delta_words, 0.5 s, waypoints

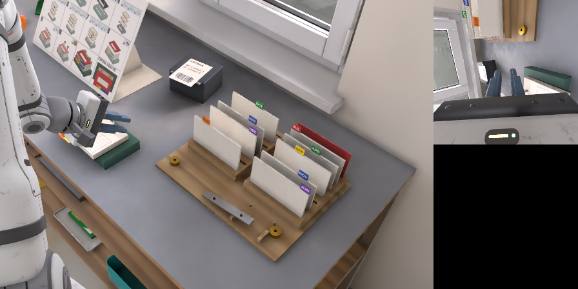R -173 698 763, 67 55 50, -35 83 -44, 16. Camera 826, 4 70 71, 100 -6 0

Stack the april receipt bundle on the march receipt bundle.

R right 187 up 35 near 11 tipnear 20 cw 5 tipleft 17
